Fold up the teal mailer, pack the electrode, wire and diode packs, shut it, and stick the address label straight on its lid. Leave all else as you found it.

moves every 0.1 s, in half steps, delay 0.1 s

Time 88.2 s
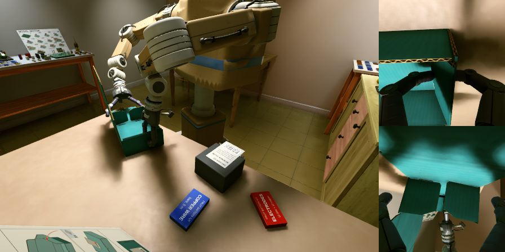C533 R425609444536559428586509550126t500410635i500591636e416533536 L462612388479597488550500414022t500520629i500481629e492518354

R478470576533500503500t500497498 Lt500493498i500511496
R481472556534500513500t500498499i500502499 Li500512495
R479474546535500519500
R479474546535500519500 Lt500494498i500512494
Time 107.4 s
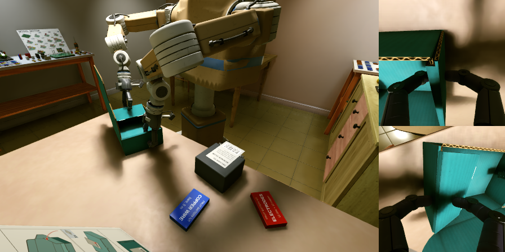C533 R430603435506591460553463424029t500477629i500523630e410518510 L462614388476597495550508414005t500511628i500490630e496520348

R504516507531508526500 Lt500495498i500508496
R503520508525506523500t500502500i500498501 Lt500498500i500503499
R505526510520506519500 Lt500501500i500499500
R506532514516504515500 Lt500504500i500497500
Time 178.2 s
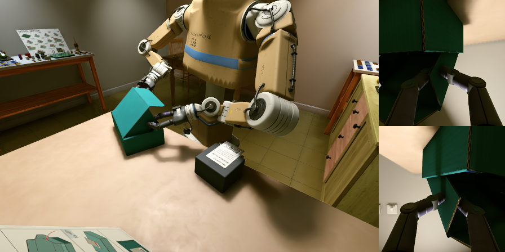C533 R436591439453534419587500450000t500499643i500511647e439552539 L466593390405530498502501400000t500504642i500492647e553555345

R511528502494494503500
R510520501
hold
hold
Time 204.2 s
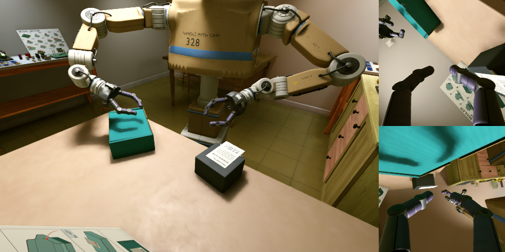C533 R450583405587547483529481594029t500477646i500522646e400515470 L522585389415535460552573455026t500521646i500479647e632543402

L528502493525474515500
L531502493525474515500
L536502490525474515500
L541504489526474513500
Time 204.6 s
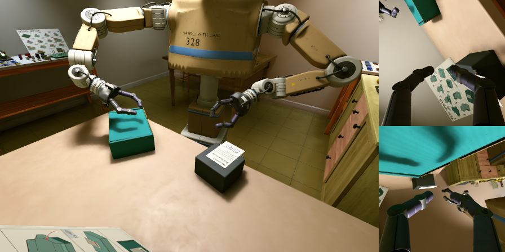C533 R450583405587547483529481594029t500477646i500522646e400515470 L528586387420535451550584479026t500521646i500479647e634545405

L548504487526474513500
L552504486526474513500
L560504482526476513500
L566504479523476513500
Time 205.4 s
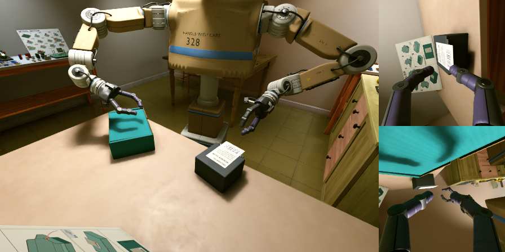C533 R450583405587547483529481594029t500477646i500522646e400515470 L552589379433541438532591526026t500521646i500479647e647535413

hold
hold
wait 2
L499498504
L497498503
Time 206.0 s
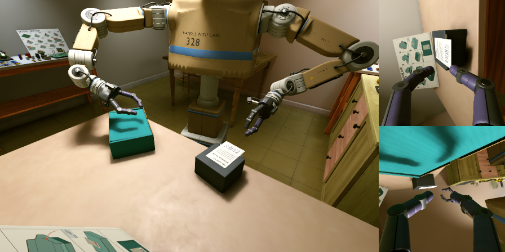C533 R450583405587547483529481594029t500477646i500522646e400515470 L554589378434542438531591529026t500521646i500479647e648534413

hold
hold
L500498503
hold
L490510496500498500500
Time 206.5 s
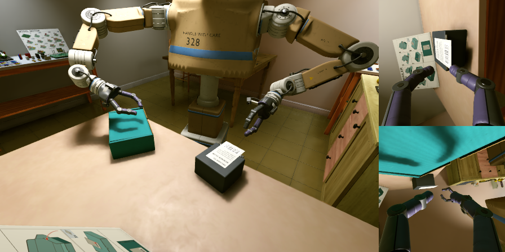C533 R450583405587547483529481594029t500477646i500522646e400515470 L554589378434542438531591528026t500521646i500479647e648534413

L474530484e467528474
L464540474500496500500
L465536473
L474526478
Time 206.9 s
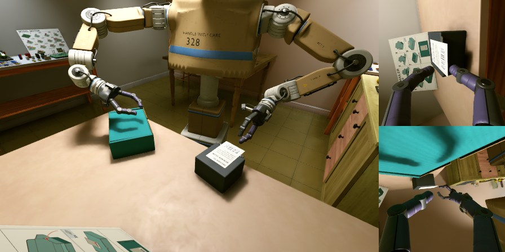C533 R450584405587547483529481594029t500477646i500522646e400515470 L548595374435542437530591529026t500521646i500479647e642539409

L480514484
L485508489t500495500i500506500
L490504490
L490504493t500495500i500506500
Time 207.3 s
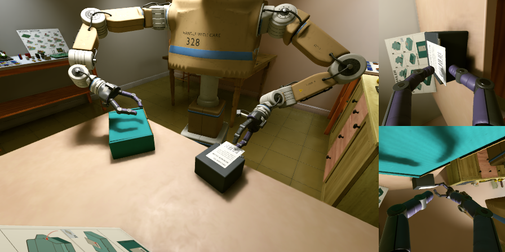C533 R450583405587547483529481594029t500477646i500522646e400515470 L544599370435542437530591529021t500519646i500481647e638543407

L491504495t500495500i500506500
L493502496t500495500i500506500
Lt500495500i500506500
Lt500495500i500506500
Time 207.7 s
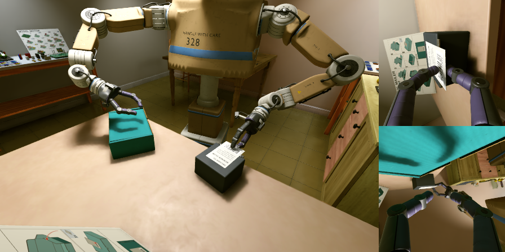C533 R450583405587547483529481594029t500477646i500522646e400515470 L542600369435542437530591529008t500513646i500488647e636544406

Lt500495500i500506500
Lt500495500i500505499
Lt500498499i500504498
Lt500496497i500509495
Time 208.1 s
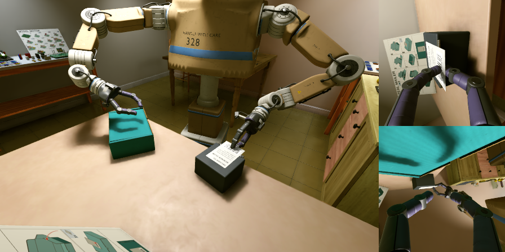C533 R450583405587547483529481594029t500477646i500522646e400515470 L542600369435542437530591529000t500508647i500492648e636544406

L501498501t500493496i500513493
Lt500492496i500513493
L503492503i500513494
L503480503
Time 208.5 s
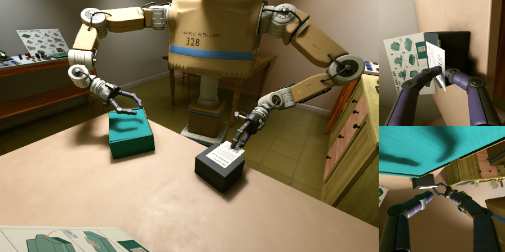C533 R450584405587547483529481594029t500477646i500522646e400515470 L542600369435542437530591529000t500507645i500494646e636544406

L504466507
L509454511
L515444514
L516440515
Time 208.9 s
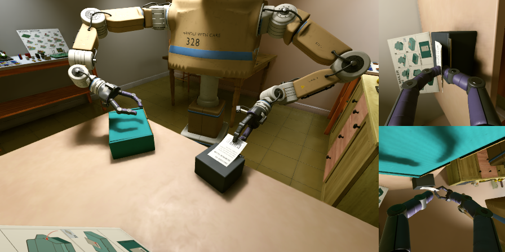C533 R450583405587547483529481594029t500477646i500522646e400515470 L543594370435542437530591529000t500506645i500494646e638541406

L515444516500500500500
L516450518
L515464516
L507484510
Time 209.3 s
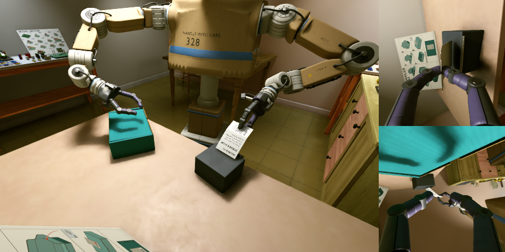C533 R450583405587547483529481594029t500477646i500522646e400515470 L547582373435543437531590530000t500506645i500494646e644534408

hold
hold
L471462492
L441428484500502500500e470472453
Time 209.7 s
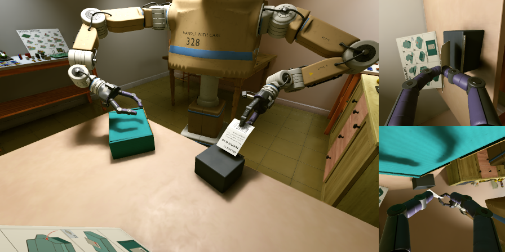C533 R450583405587547483529481594029t500477646i500522646e400515470 L547580373435543437531590530000t500506645i500494646e645533409

L426420474501504499500
L424430470501506499500
L424462470501508499500
L427502481501514499500
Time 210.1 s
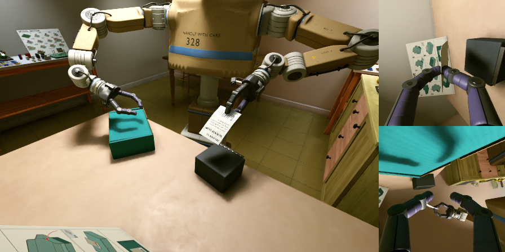C533 R450584405587547483529481594029t500477646i500522646e400515470 L531565367433542439531591529000t500506645i500494646e637525398

L438532513500516500500
L457542540499516501500
L478530535
hold
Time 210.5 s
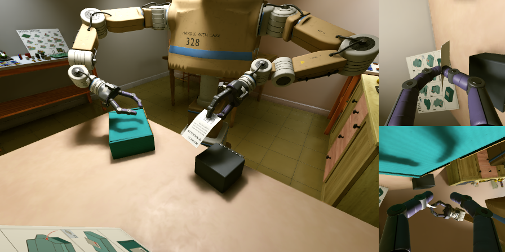C533 R450584405587547483529481594029t500477646i500522646e400515470 L519571370427543446534590525000t500506645i500494646e626528392

L502500504
hold
B500499499
B499494490
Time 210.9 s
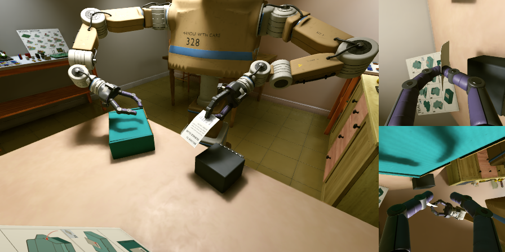C533 R450583405587547483529481594029t500477646i500522646e400515470 L518572370427542446534591525000t500506645i500494646e626530392

B497484474
B495474456
B494468445
B494465440
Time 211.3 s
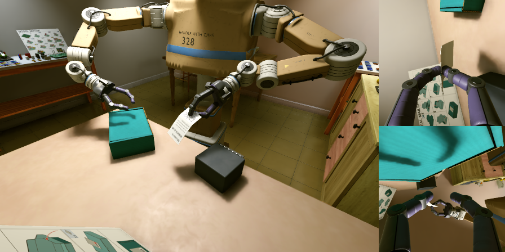C533 R440583414585547477536481591029t500477646i500522646e394515483 L506572374423542452536591523000t500506645i500494646e613530389

B494467444
B495473454
B497483470
hold
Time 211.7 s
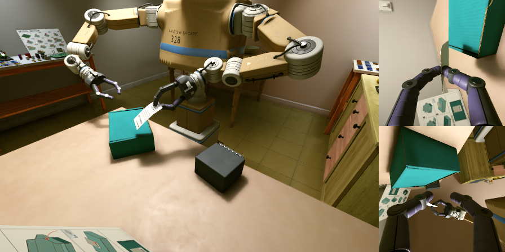C533 R415584441580547462551481584029t500477646i500522646e384515513 L473572390416543465540590516000t500506645i500494646e585530384

hold
hold
hold
hold
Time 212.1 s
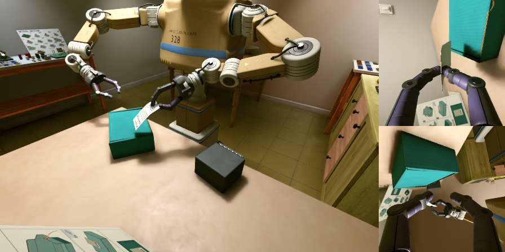C533 R415583441579547462552481583029t500477646i500522646e383515517 L473572390416542466539591516000t500506645i500494646e582530384

hold
hold
hold
R509496487502514510500t500505500i500496500 L464498529
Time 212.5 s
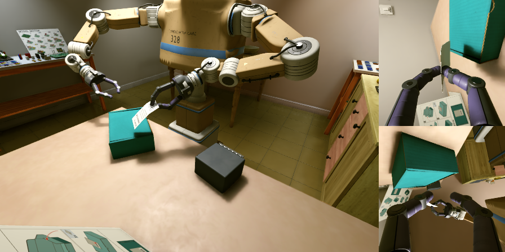C533 R415583441579547462552481583029t500477646i500522646e383515517 L472572390416542466539591516000t500506645i500494646e581530384

R517496473502526518500 L428498559497498500500
R519494468502532521500t500505500i500496500 L412498576e377550508
R517494467502532521500t500505500i500496500 L416504575500500500500e382542518
R520496467505532521500t500505500i500496500 L420522568501502501500e391538529
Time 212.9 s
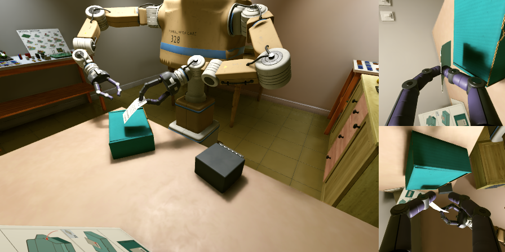C533 R417583436568555451565485574021t500482646i500519646e382512520 L460572400416542465540591515000t500506645i500494646e565537385

R522494465502532521500t500505500i500496500 L430536557e409536536
R522494465502532521500t500505500i500496500 L459528535
R522496465504534523500t500505500i500496500 L485512516
R523496461504534523500t500505500i500496500
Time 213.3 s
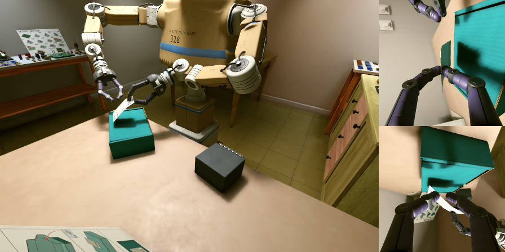C533 R421583427542566438584496554009t500489646i500514646e382508520 L445578412416542466539591515000t500506645i500494646e546544391

R520494464502530521500t500505500i500496500 L506502500
R515496475502522516500t500504500i500495500 L506518500
Rt500503500i500495500 L506534503501500499500
R503498497500504503500i500495500 L510540507503500494500
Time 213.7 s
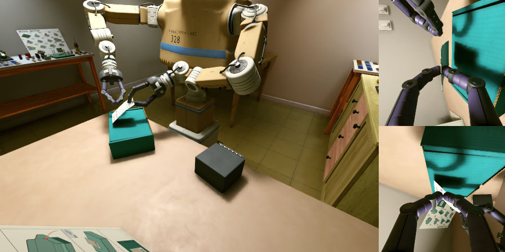C533 R424583421522572434593507537000t500494646i500509647e385506511 L445581411416542467540591515000t500506645i500494646e545545391

R501496501i500498499 L517540511507500487500
Rt500505498i500494497 L516538512509500478500
L513532509510502471500
L511524505512502467500e514570552
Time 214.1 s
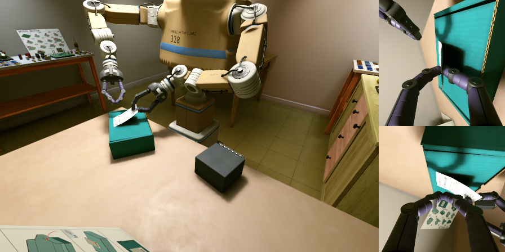C533 R424583421520572433593507536000t500495646i500508647e385506510 L447590413421553469550585519000t500506645i500494646e548549393

L513520498512500470500e494578571
R501498501 L511514497508498480500e486550553
L506504500503500491500e488518522
Rt500503498i500495498
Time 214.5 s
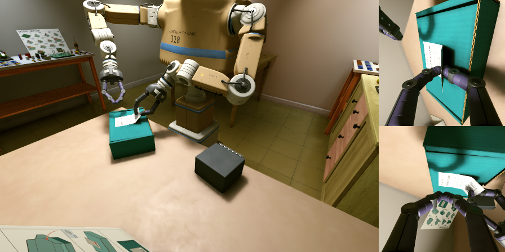C533 R424583421521572433593507536000t500495646i500508647e385506510 L449594413431567473562574525000t500506645i500494646e549562404

hold
hold
R519522465
R533544430e538532418
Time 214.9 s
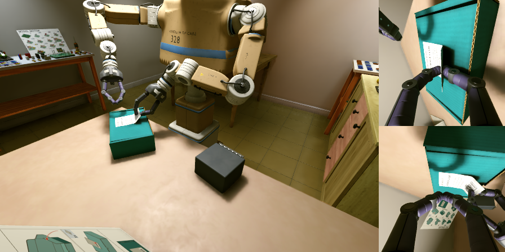C533 R424584420520572433593507536000t500495646i500508647e385506510 L449594413432568473563573525000t500506645i500494646e548562404

R537552422i500496498 L501498499
R529546440
R517540470
R507532493 Le500490494
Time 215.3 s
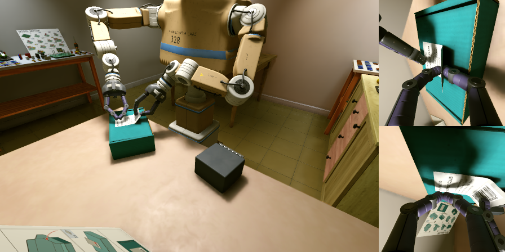C533 R430594406521572434593507537000t500495646i500508646e393513496 L449594413432568473563573525000t500506645i500494646e548563405

R501518501t500502499 Le491470475
Rt500508496i500489495 Le480446457
Rt500519489i500473484 L501500501e473436453
Rt500529480i500460470 Le469430457
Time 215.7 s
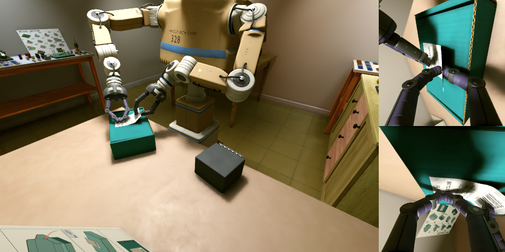C533 R430597405521571433593507536000t500495645i500507645e394516494 L449594413432568473563573525000t500507645i500494646e546557400

Rt500529480i500459469 Le465424462
Le464420469
Rt500529481 Le461420477
Le457416484
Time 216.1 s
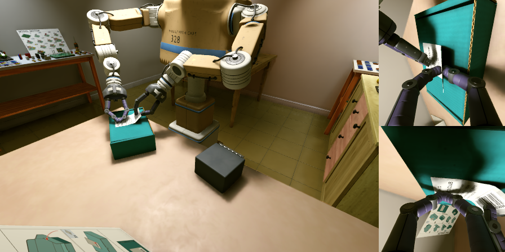C533 R430597405521571433593508536000t500496644i500506645e394516494 L449594413432568473563574525000t500507645i500494646e539541391

L503498503e454416493
L500498503503502491500t500497499i500507497e452424504
L499496501509502478500t500499500i500501500
L499492499513500468500t500502500i500498500
